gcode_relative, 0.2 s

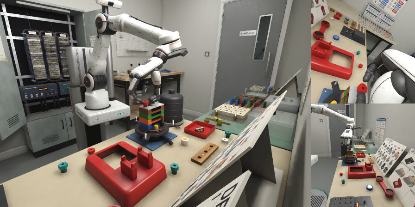R 600 12 172, 5 -6 -100, -14 -99 5, 16, tips 24 41 155, 25 93 156, 9 62 105, -14 57 93, -30 56 83. Base. Camera 1123 -361 361, -74 61 -29, 63 77 1

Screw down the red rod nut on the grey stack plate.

G91 G1 X0.2 Y0.4 Z-0.8 A0.4 B0.3 C20.3 S15.6
M100 (middle) 0.1 0.1 1.0
M100 (ring) 0.0 0.1 1.0
M100 (little) -0.4 -0.1 1.4
